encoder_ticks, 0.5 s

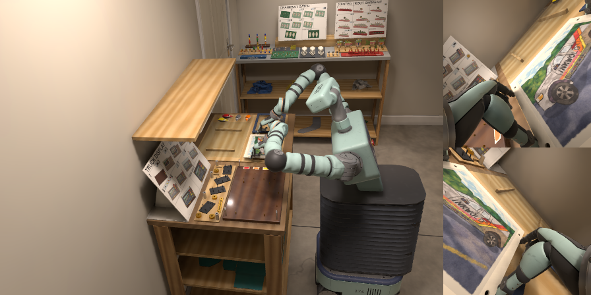R joints -13 139 42 124 98 -59 94, 527 -211 28, 1 0 -100, 100 -1 1, 61, tips 10 -11 103, 11 88 104, 5 37 62. L joints 122 52 -78 119 102 -106 129, 529 29 28, 2 0 -100, -100 1 -1, 60, tips 11 11 103, 11 -88 104, 5 -37 62. Torso joints 85. Base. Camera 286 1585 1085, 23 -82 -53, -97 -21 -10
1904,3629,2524,3464,3164,1381,3119,61,10,-11,103,11,88,104,5,37,62,3432,2636,1158,3403,3211,838,3516,60,11,11,103,11,-88,104,5,-37,62,85,0,0,2048

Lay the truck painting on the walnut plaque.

1971,3618,2536,3437,3276,1329,3060,60,19,-10,103,16,90,104,5,37,62,3492,2645,1177,3374,3289,820,3491,62,19,10,103,17,-90,104,5,-37,62,86,0,0,2048
